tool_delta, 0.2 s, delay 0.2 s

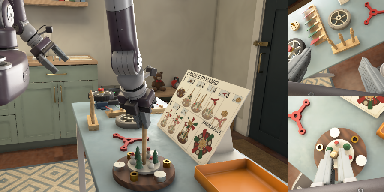R 5 283 755, 21 88 43, 90 0 -43, 13. L -367 171 1166, 66 73 17, -19 38 -90, 94. Base. Camera 459, 1 26 97, 100 -2 0

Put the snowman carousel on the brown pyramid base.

R498500503500500500487 L500500500500500500500
